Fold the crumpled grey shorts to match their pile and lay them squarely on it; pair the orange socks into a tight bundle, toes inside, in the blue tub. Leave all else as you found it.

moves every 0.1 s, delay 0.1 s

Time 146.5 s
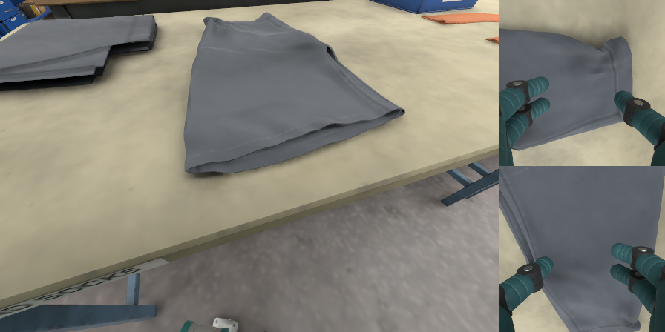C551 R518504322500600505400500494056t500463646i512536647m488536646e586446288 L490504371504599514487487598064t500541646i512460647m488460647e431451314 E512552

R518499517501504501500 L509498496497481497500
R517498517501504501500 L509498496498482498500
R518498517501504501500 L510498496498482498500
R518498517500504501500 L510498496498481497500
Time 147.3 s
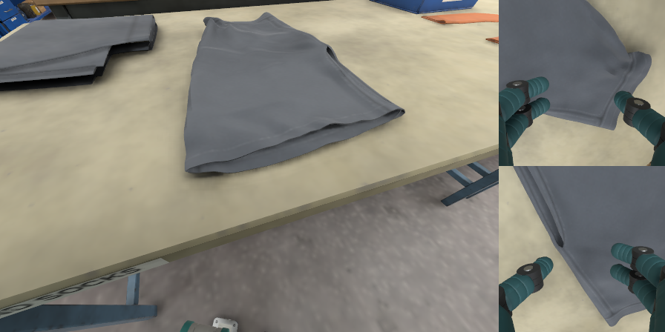C552 R534503337496600506400496506056t500463646i512536647m488536646e593447286 L498503367505599508435497576064t500541646i512460647m488460647e437451315 E512552

R517498517501504501500 L509498495497481497500
R518498517500504501500 L509497496497481497500
R518499517500504501500 L509499496498481498500
R518499517501504502500 L509499496498481498500
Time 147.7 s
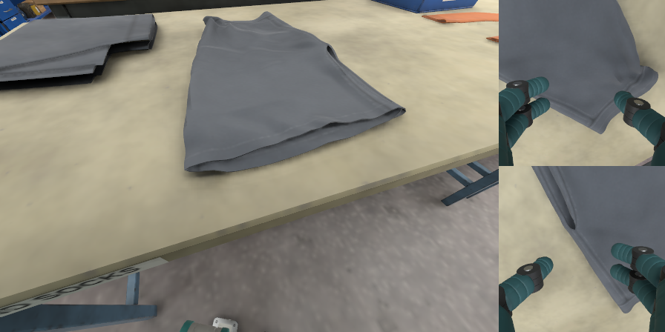C551 R541501345495600507401494512056t500463646i512536647m488536646e594446285 L502501365507600507416502555064t500541646i512460647m488460647e439450315 E512552

R518498517501504502500 L509498496498482497500
R518498517501504501500 L509498496497481497500
R516499516501504501500 L508499496498483497500
R510499510 L505499498499489499500
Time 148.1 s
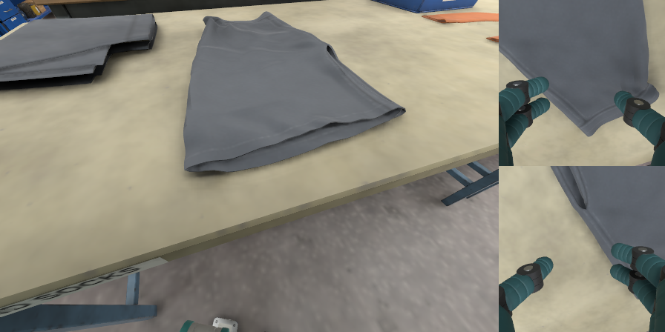C551 R549501352493599508402492518056t500463646i512536647m488536646e594447285 L506501364509599505405507529064t500541646i512460647m488460647e441451316 E512552

hold
R500500500
hold
hold
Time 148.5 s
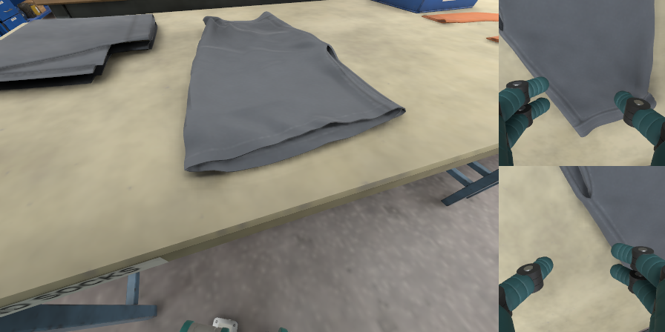C551 R551501355493599509402491520056t500463646i512536647m488536646e594447286 L507500363509599505402508520064t500541646i512460647m488460647e442450316 E512552

B502497503
B504493509
B508488516
B511483523
B514479529
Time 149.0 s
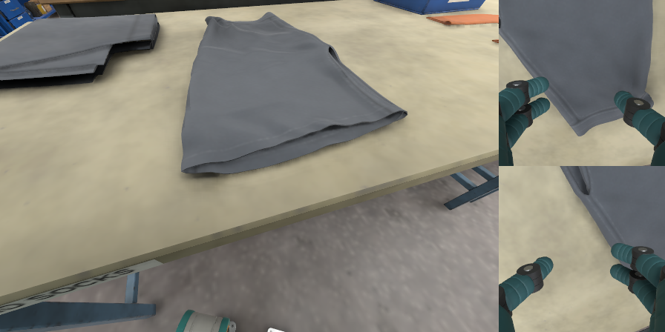C551 R551500355493599509402491520056t500463646i512536647m488536646e594448286 L507500363510599505402508520064t500541646i512460647m488460647e442451316 E512552

B517475533
B519472538
B521469542
B523467546
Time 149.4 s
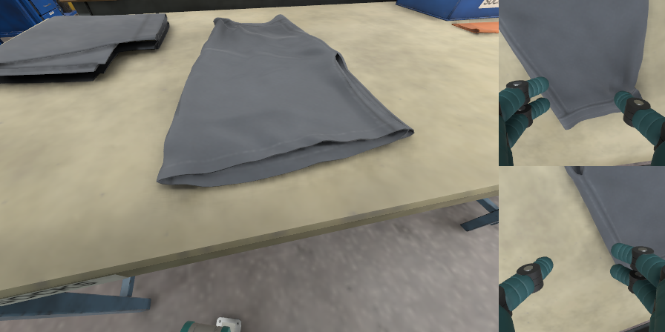C551 R551500355493599509402491520056t500463646i512536647m488536646e594447286 L507500363509599505402508520064t500541646i512460647m488460647e442450316 E512552

B525465548
B525464549
B525464549
B525464550
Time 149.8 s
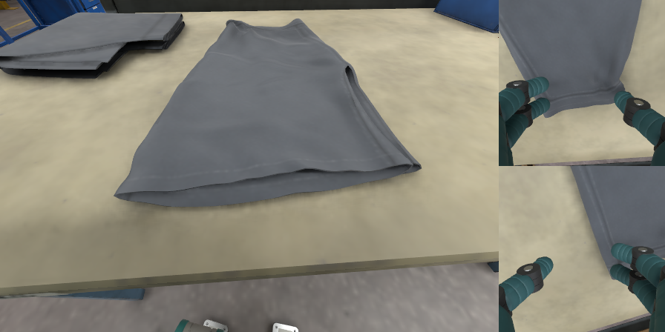C552 R551501355493599509402491520056t500463646i512536647m488536646e594447285 L507500363509599505402508520064t500541646i512460647m488460647e441450316 E512552

B524465548
B523466546
B522469543
B520472539
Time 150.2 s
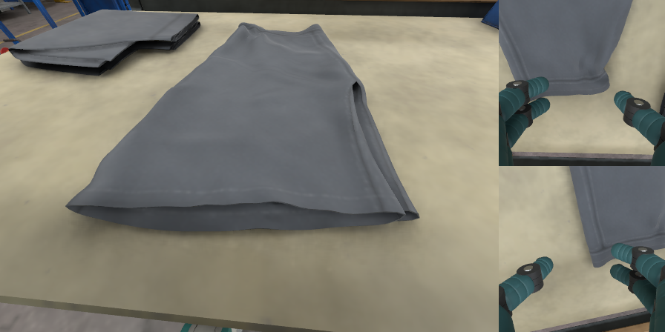C552 R551501355493599509402491520056t500463646i512536647m488536646e594447285 L507500363509599505402508520064t500541646i512460647m488460647e441450316 E512552

B517475534
B514478529
B511483523
B508487517
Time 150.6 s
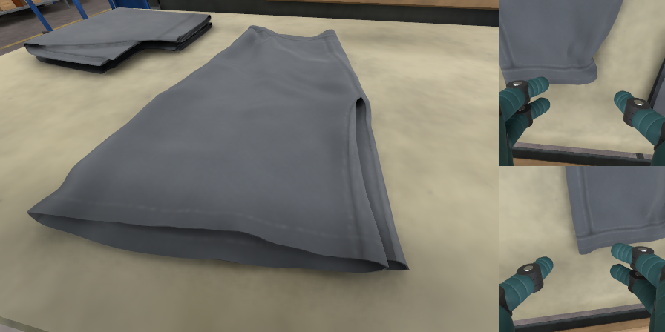C552 R551501355493599508402491520056t500463646i512536647m488536646e594447285 L507501363509599505402508520064t500541646i512460647m488460647e441450315 E512552

B505492510
hold
hold
hold
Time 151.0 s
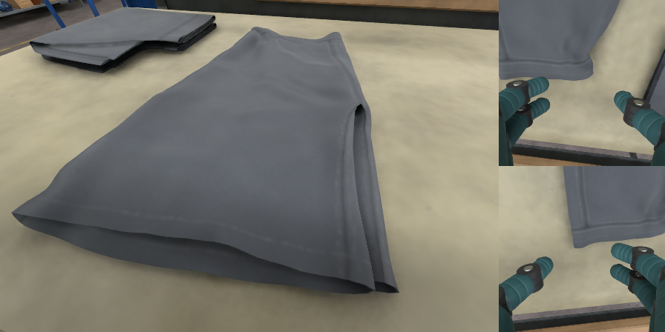C552 R551501355493599509402491520056t500463646i512536647m488536646e594447285 L507501363509599505402508520064t500541646i512460647m488460647e441450316 E512552

hold
hold
R500502500 L500502500
R500510500499500500500e501524504 L500510500499500500500e499511503
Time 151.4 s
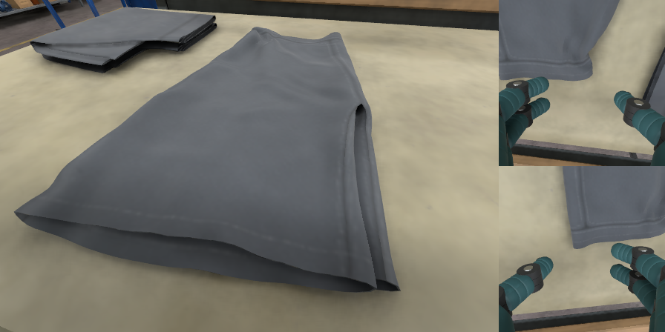C552 R551501355493599509402491520056t500463646i512536647m488536646e594447285 L507500363509599505402508520064t500541646i512460647m488460647e442450316 E512552

R500521500e502547507 L500521500e498523506
R501530500e502557508 L500528500e497530508
R501521501e501548506 L500521501e496526507
R501517499e499543506 L499516500e497524506
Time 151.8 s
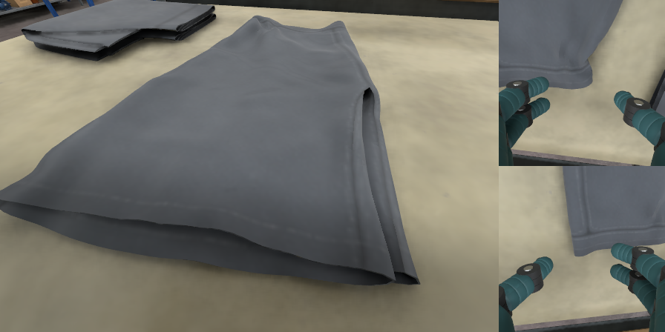C552 R551503355493599507402491520056t500463646i512536647m488536646e595457288 L507503364509599504402508520064t500541646i512460647m488460647e441453318 E512552

R500511500e498536506 L500510500501500500500e497521505
R500502501501500500500e496525505 L500501500e499513504
R500498500e497512502 L500497500
Re498501501
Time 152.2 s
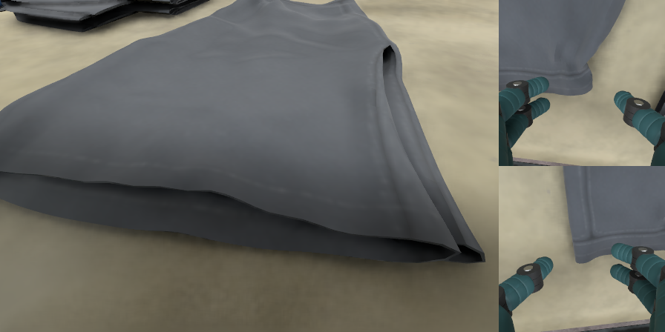C552 R552499357492599508402491520056t500463646i512536647m488536646e594464292 L507499365509599505402508520064t500541646i512460647m488460647e440453322 E512552

L500502500500500500500
L500503500
L500502500
R502508500 L501508501
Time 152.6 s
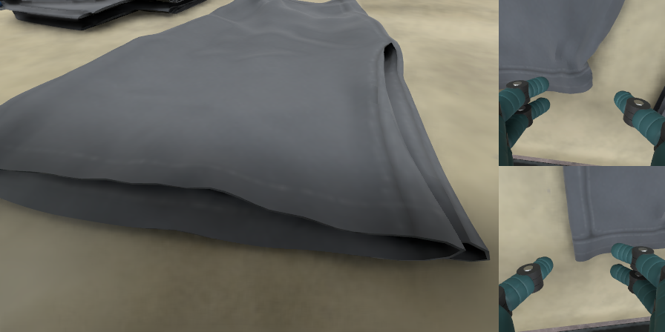C552 R552498357493599509402491520056t500463646i512536647m488536646e594464292 L507498365509599505402508520064t500541646i512460647m488460647e440452322 E512552

R504517500499501500500 L503517502499501500500
R506522500498501501500 L504522503498501499500
R505522501 L504522503498501499500
R505522500499500501500 L504521503498501499500
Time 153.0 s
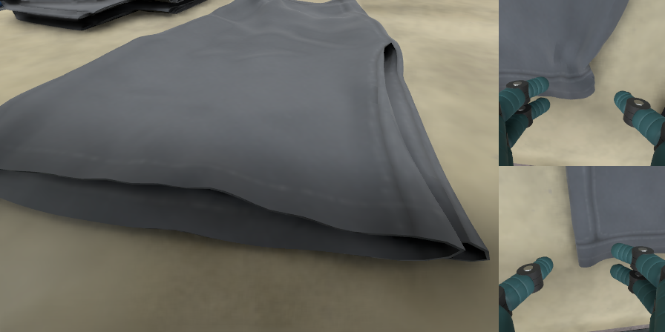C551 R553504357492599507403491521056t500463646i512536647m488536646e595467291 L508504366510599504403509521064t500541646i512460647m488460647e441455322 E512552

R505521500499501501500 L504520503
R504519500 L502517502499500500500
R501515501 L501514500
R499513501 L501512500
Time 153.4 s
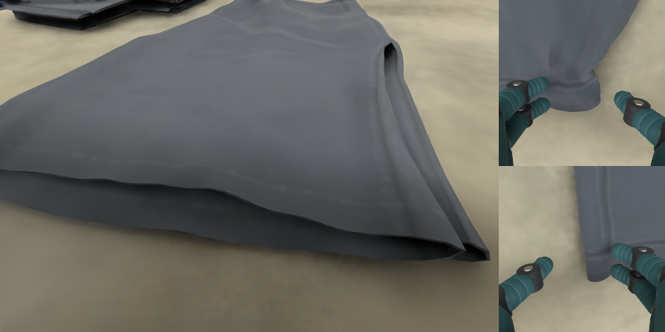C552 R555512357491599506403490522056t500463646i512536647m488536646e596472290 L510512367511599501403510521064t500541646i512460647m488460647e443460322 E512552

R499512500 L501512500
R500512500 L501511500
R500512501 L500511500
R500508501 L500507500
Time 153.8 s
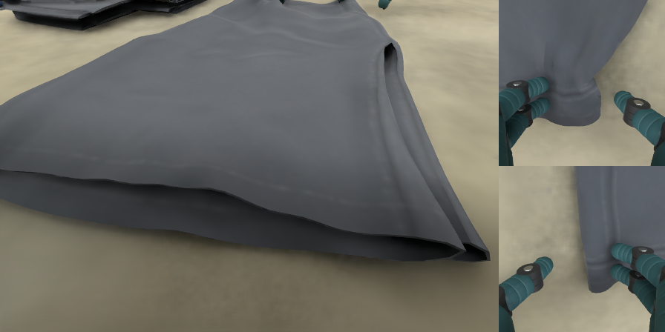C551 R555518357491599506403490521056t500463646i512536647m488536646e596475289 L510517367510599501403510521064t500541646i512460647m488460647e444462322 E512552

hold
Lt500501500
Lm500499499
hold
R500501500 L501504500i500499499
R500502500
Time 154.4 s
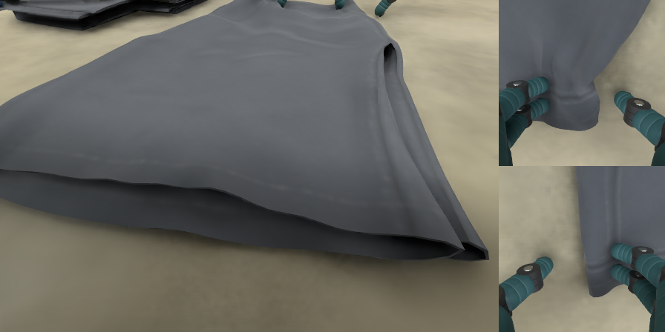C551 R555520357491599506403490521056t500463646i512536647m488536646e595476289 L510518367510599502403510521064t500541645i512460647m488460646e444463322 E512552

R500503501 L501505500t500501500
R499504501
hold
Li500500501m500500501
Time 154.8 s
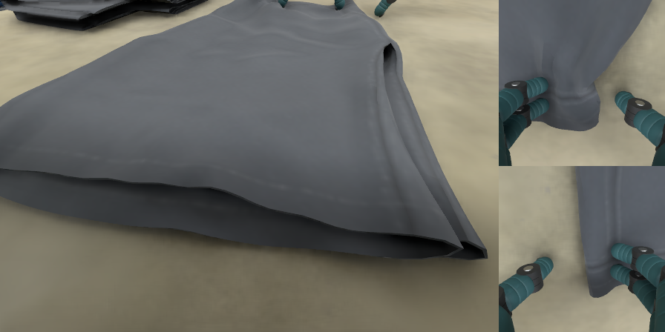C551 R555520357491599506403490522056t500463645i512536647m488536646e595476289 L510518367510600502403509521065t500542645i512460646m488459646e444463322 E512552

L500505500
Lt500500501
hold
Rt500501500i500499500m500499500 L501505500t500499501i500501500m500501500
R499504501t500506499i500495499m500495499 L502506500499500498500t500493499i500506499m500506499
R498504501t500513498i500490499m500490499 L503506500t500485498i500511498m500511498
R497504501500499502500t500524494i500483496m500483496 Lt500473495i500519497m500519497
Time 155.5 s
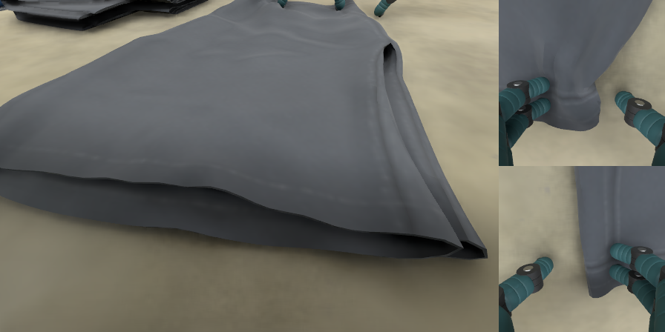C551 R555520357492599506403491522052t500464645i512534646m488534646e595476290 L511518367510599502403509521061t500541645i512462646m488462647e445463322 E512552

R497504501t500524493i500482496m500482496 L504506499t500472493i500520496m500520496
R498502501500500501500t500495502i500502501m500502501 L503505499t500504502i500499501m500498501
R499501501t500489505i500504503m500506503 L500504499500500499500t500512504i500496502m500495502
R499501501t500487505i500507503m500509503 L500504500i500492503m500491503
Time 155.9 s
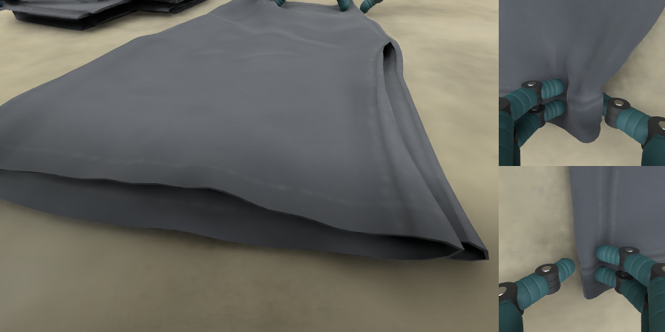C551 R553521357490599506403489521025t500480642i512523645m488522644e594476289 L512519367512599501403511521030t500521642i512474644m488475645e445463322 E512552

R498503501500500501500t500495502i500503502m500501501 L501505500t500506502i500497502m500497502
R498504501 L502506500499500500500i500498502m500498502
R498504501t500500501i500497500m500496500 L502506500t500497500i500504499m500505499
R497505501t500504500i500496499 L502507499t500486497i500513497m500514497
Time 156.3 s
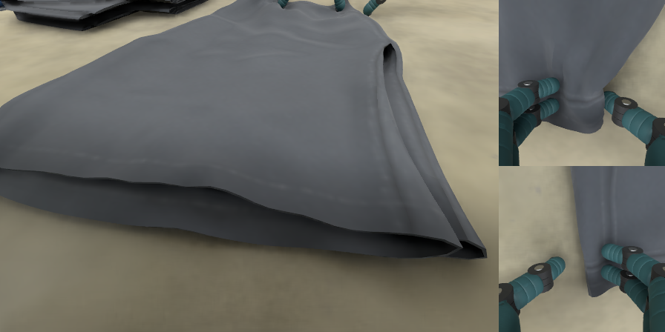C551 R553520358489599506403488521035t500475645i512527647m488526646e594476290 L513518367513599501403512521039t500527644i512471647m488470647e445463322 E512552

R497505501500500501500t500512497i500490497m500492498 L503507499500500499500t500474491i500521494m500522493
R497505501t500522492i500483495m500484495 Lt500472488i500523493m500523492
R497505501t500522492i500483495m500483495 L501505500t500479490i500519494m500519493
R498503500500500501500t500520491i500482494m500483494 L501504500499500500500t500491497i500512497m500511497
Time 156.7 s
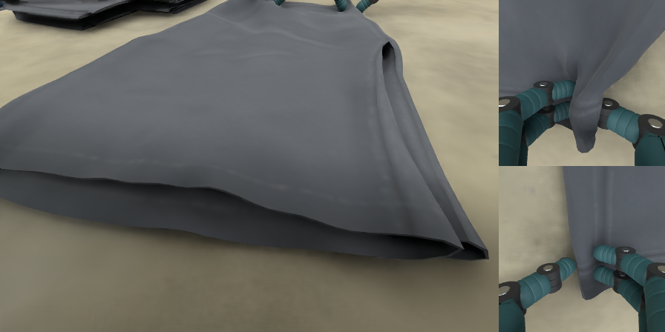C551 R552521358488599506403487521010t500489640i512517644m488516644e594477290 L514519366514599501403513521000t500504637i512487642m488488642e445464322 E512552

R500503500t500516493i500482494m500484495 L501504500t500496501i500508499m500507499
R500503501t500512495m500487496 L501504500500500500500t500498502i500506500m500506500
R500503501500500500500t500510496i500487496m500488496 L501505500t500494499i500509498m500509498
R500504501t500509496i500488496m500489496 L501506500500500500500i500509498
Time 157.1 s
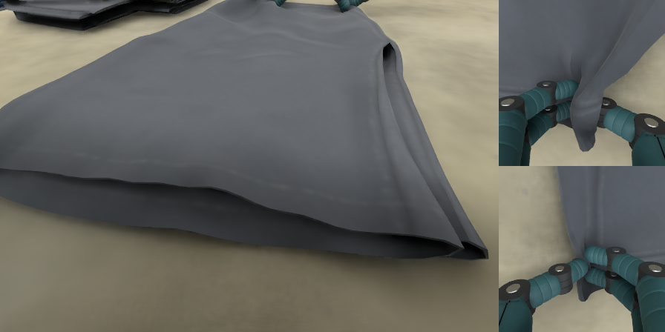C551 R551521358487599507403486521000t500497639i512510643m488510643e593477290 L515519366515599501403514521000t500505640i512489643m488489643e446464322 E512552

R500504501t500512494i500486495m500487495 L502506500t500488495i500512496m500512496
R499504501t500512494 L502507500499500500500t500489495
R498505501500500501500t500515492i500484494m500485494 L503507499t500484492i500515494m500515494
Rt500517491i500483493m500484493 L503507499t500482490i500517493m500517492
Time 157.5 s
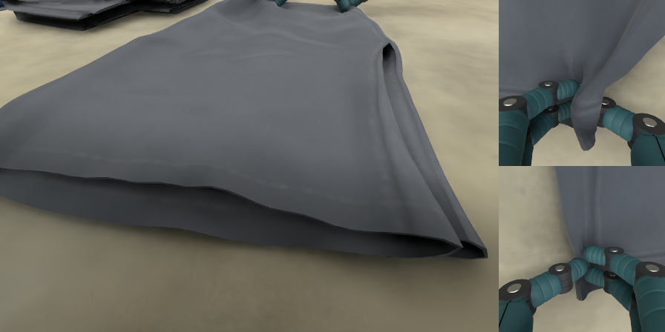C551 R550521358487599507403486521000t500496640i512509643m488509644e593477290 L516519366515599501403515521000t500504640i512490643m488490644e446464322 E512552

R499505501t500517490i500483492m500483492 L503507499500500500500t500482489i500517493m500517492
R498506501t500518490i500482492 L503508499t500482489
L502508500499500500500i500517492m500518492
R499506501499500500500
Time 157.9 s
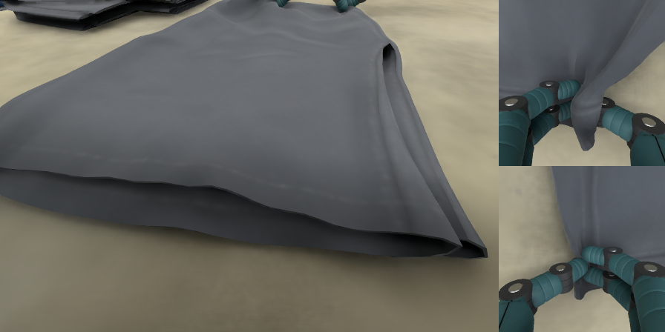C551 R549521358486599507403485521000t500497640i512508644m488508644e593477290 L517519366516599501403516521000t500504640i512491643m488491644e447464322 E512552

R499506501t500518489m500482491
hold
hold
R500501500500498500500i500482491 L500503499500502500500
R500496500500497500500 L500498499500504500500
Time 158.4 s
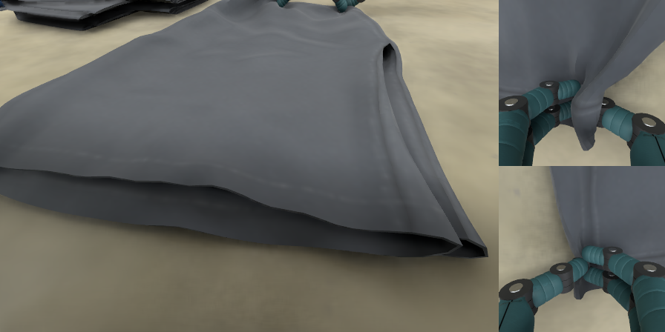C551 R549521358486599507403484521000t500497640i512508644m488508644e593477290 L517519366516599501403516521000t500504640i512491643m488491644e447464322 E512552

R500492500500496499500 L500494499500504501500
R500489499501496499500 L499490499501504501500t500482489i500517492
R500487498501496500500 L499488499501504500500t500482489i500517492
R500487498501495500500 L499488499501505500500
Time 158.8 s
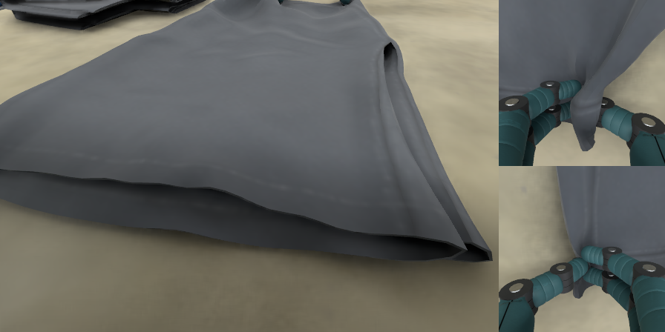C552 R549517358486599507402485516000t500497640i512508644m488508644e593475290 L517516365516599500405515526000t500503640i512491644m488492644e446463322 E512552

R499486498501491498500 L499486498502509500500i500517492
R499485496502487497500 L499484496503513501500
R499483495503484497500 L498483495503515501500t500482489i500517492
R499484494503484498500 L498484494503516502500
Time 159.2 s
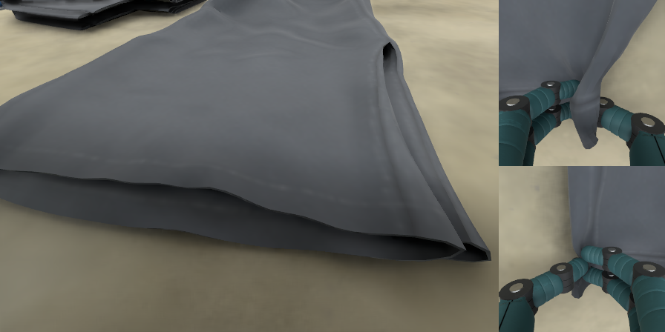C552 R549511357487599507401487503000t500497640i512508644m488508644e594472291 L516510364516599501409514539000t500503640i512492644m488492644e445460322 E512552

R499484494503484498500 L498484495503516502500m500517492
R499483494503484497500i500482491 L499484495504516501500t500481489
R499483495503484497500 L498483495504516501500i500518492
R499484495502484497500 L498483495503516502500m500518491
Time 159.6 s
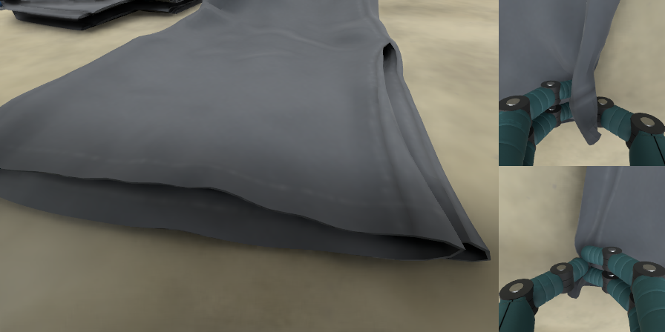C552 R548504354489599509403491479000t500497640i512508644m488508644e596469291 L516503362514599503420510560000t500503640i512492644m488492644e444456322 E512552

R500483494502484497500t500519489e505484500 L498483495503516502500t500481488i500519491
R500483494503484497500e508479499 L498484495503516501500m500519491
R500483494503484497500e507482498 L497483495504516501500i500520490
R500484494503484497500t500519488i500480490m500481491e505486499 L497484495504516502500
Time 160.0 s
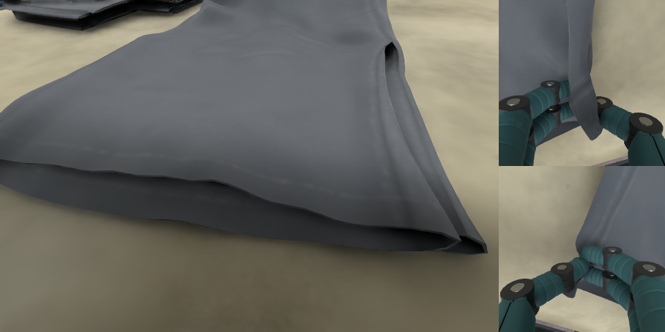C552 R548497352490599510410496456000t500498641i512508645m488508644e598463290 L515496360513599505437505577000t500502641i512491645m488492644e443452322 E512552

R500484494502484497500e505486498 L497484496504516502500t500481488
R501484494502484497500e505482498 L497484496503516502500
R501483495503484497500i500479489e505482498 L497482496503516501500
R501483494503484497500e504488498 L496484495504516502500
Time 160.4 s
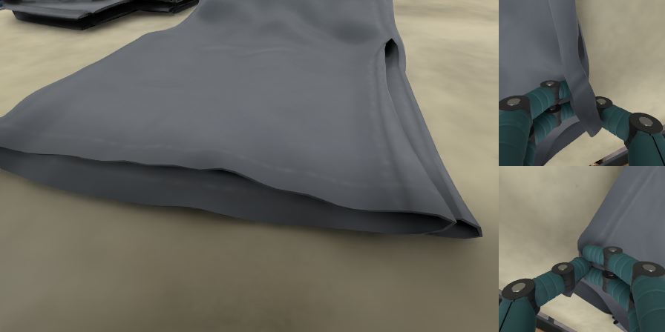C552 R547490350491599512423501436000t500498641i512509645m488508645e600456290 L515489357513599508457499590000t500502641i512491645m488492645e441448322 E512552

R501484494502484497500e503489498 L496484495504516502500
R501482495503484496500e502485498 L496482496504516502500t500481488
R502484494503484496500e505483496 L496484496503516502500
R502484494502485497500e506485495 L496485497503514502500
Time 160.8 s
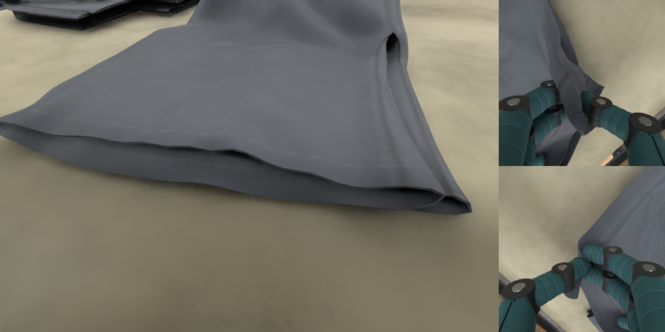C552 R547483347492599515441507420000t500498641i512509646m488508645e601451289 L514481355513599510480493598000t500502641i512491645m488492645e440445321 E512552

R502491496501491498500 L496491498502509501500i500521490
R503497499
L497500502500500501500
Lm500520490
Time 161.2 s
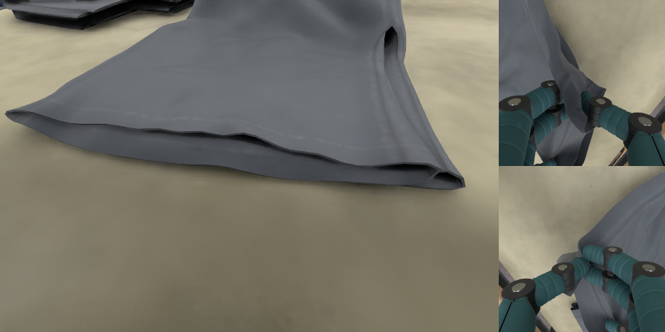C551 R546478346492598516453511412000t500498641i512509646m488508645e602446288 L514477354514598511494490599000t500502641i512491645m488492645e439443321 E512552

Li500521489
L497501501
E499495
E496474
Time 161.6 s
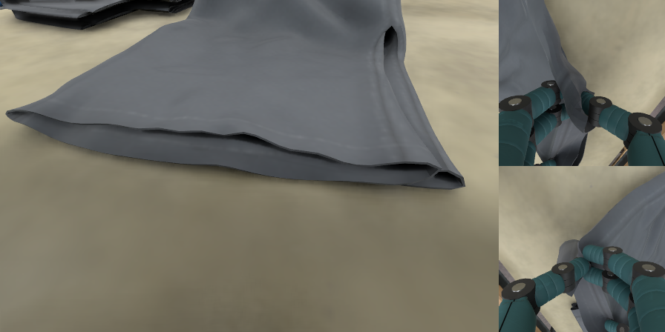C551 R546478346492598516453511412000t500498641i512509646m488508645e602446288 L514477354514598511494490599000t500502641i512491645m488492645e440442321 E512552

E490443
E484410
E480388
E480384
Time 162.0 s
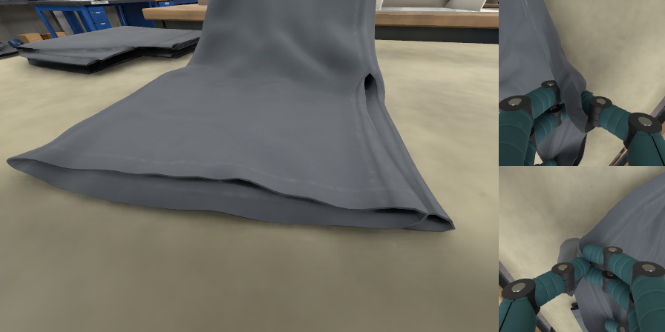C541 R542482345491598516456511411000t500498641i512509646m488508645e600450289 L510481352513598512491490599000t500502641i512491645m488492645e437446317 E510541

E482398
E488428
hold
hold
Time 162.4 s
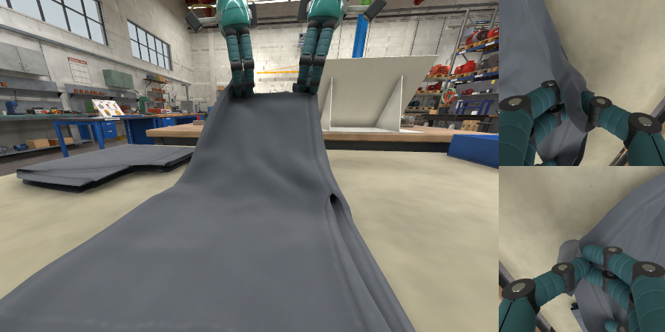C515 R533492346490598515463511408000t500498641i512509646m488508645e595460295 L500491350513598513483490598000t500502641i512491645m488492645e430456309 E506515

hold
hold
hold
hold
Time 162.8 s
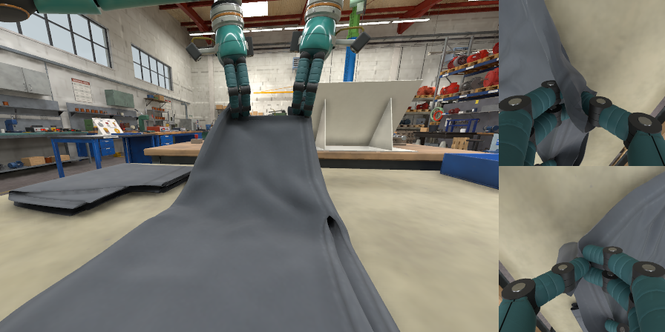C512 R532493347490598515464511407000t500498641i512509646m488508645e594462296 L499492350512598513482490598000t500502641i512491645m488492645e429458309 E505512

R503499500500500499500 L497500500500500501500
R502493497500499499500 L497494498501501501500
R501486494501498498500 L498486495502502501500
R500482492502497498500e502486497 L498483493502503501500
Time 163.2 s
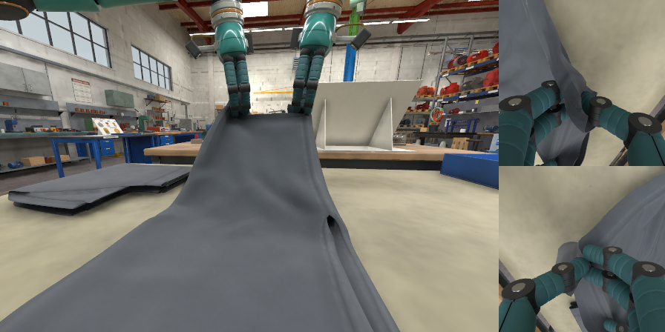C512 R532491346490598515465511407000t500498641i512509646m488508645e594461296 L499490349512598514484489598000t500502641i512491645m488492645e429457309 E505512

R499482492502497498500e502481496 L498483492502504501500
R498482492502496499500e502482496 L499483492502504501500
R499484493501497499500 L500483493502503501500
R500490496501498499500i500479489 L500489496
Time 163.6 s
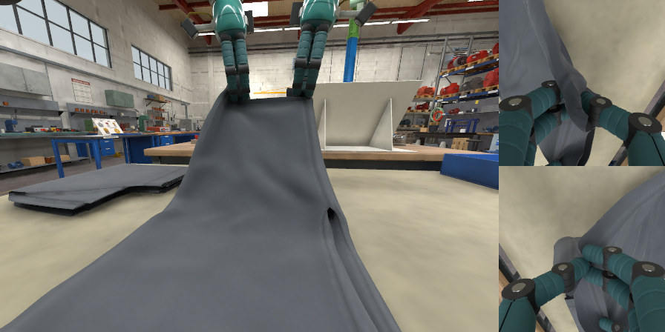C511 R531484342491598518471515405000t500498641i512509645m488508645e595454294 L500483346512598516489485598000t500502641i512491645m488492645e429454308 E505512

hold
Lt500480487
Rt500520487
hold
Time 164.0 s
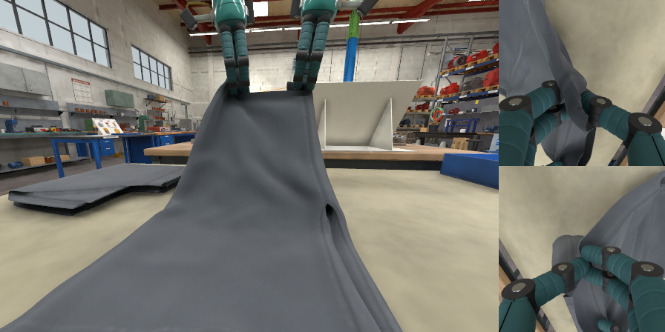C512 R531482342491598519472516405000t500498641i512508645m488508645e595453294 L500481345512598516490485598000t500502641i512491645m488492645e429452308 E505512

R500498499 L499498500
R500492499e497499501 L499492499e499492499
R500482499e495496500 L499482499501500500500e500484497
R501474499501500500500e494488499 L500474499e501477494
R501473499e494484497 L500473499e502476494
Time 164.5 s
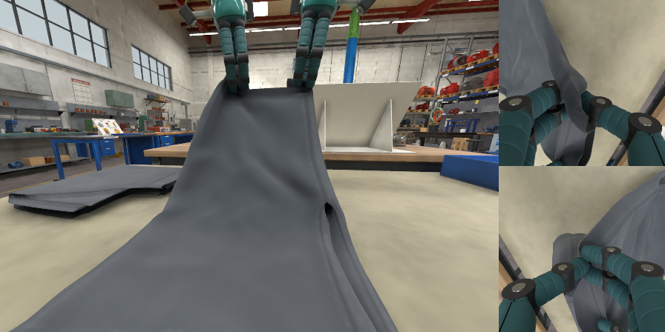C512 R531480341491598519472516405000t500498641i512508645m488508645e593455294 L499480345512598517490484598000t500502641i512491645m488492645e429451306 E505512

R501476499e494483496 L500476499500500500500e502477493
R500474500501500500500e494478494 L500474499501500500500e501473491
R500474499e495477492 L499475499e501472490
R500477499501500499500e494478492 L500477499e502473489
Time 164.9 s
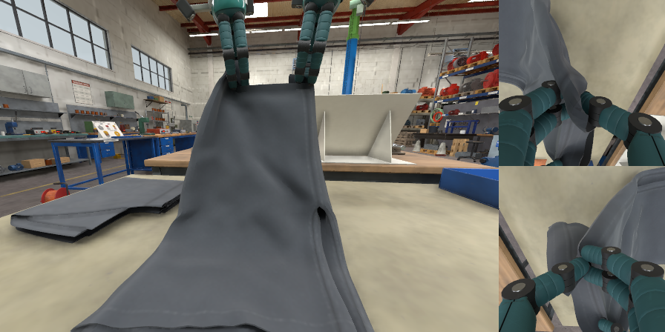C512 R531479339491598520472517406000t500498641i512508645m488508645e591457291 L499479343512598518490483598000t500502641i512491645m488492645e430451302 E505512

R500481499e494480491 L500480500e503475489
R500482500e494480489 L500482500e503476488
R500481500e492480488 L500482500e504476486
R500485501499500500500e490483487 L500485501e506478485
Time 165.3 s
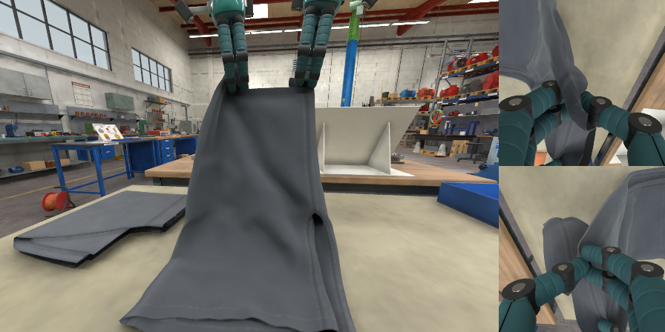C512 R531482338492597521472518406000t500498641i512508645m488508645e588460286 L499481341512598518490483598000t500502641i512492645m488492645e431451296 E505512

R500494502e489488486 L499494502499500500500e508483484
R501505503498500500500e490497490 L500505503498500500500e507493489
R501507502498500500500e495503496 L500507503
L500507502
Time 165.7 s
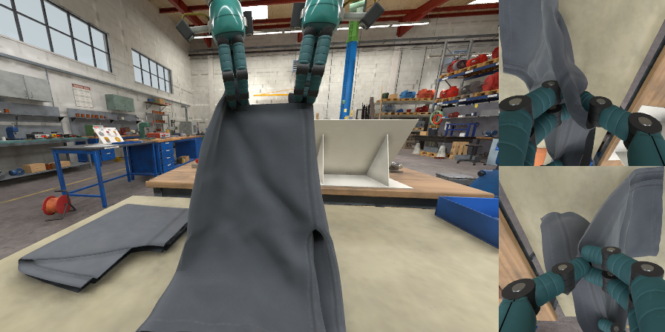C511 R530489338492598520472516405000t500498641i512507645m488508645e583465280 L499488341512598517490484598000t500502641i512492645m488492645e435455289 E505512

hold
hold
hold
hold
